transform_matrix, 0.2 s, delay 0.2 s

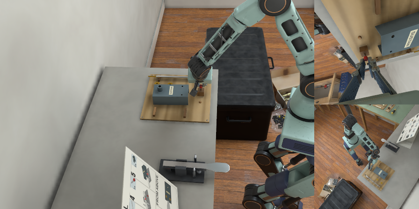R 475 -58 895, 16 -55 -82, 97 25 1, 13. Base. Camera 113 1065 1957, 33 -63 -71, -92 -39 -9
matrix: -0.203 0.967 0.155 0.475 0.795 0.255 -0.550 -0.058 -0.571 0.012 -0.821 0.895; gripper: 0.013
base: 0.000 0.000 0.000

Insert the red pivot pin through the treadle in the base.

matrix: -0.207 0.967 0.152 0.474 0.810 0.256 -0.528 -0.054 -0.549 0.013 -0.836 0.944; gripper: 0.000
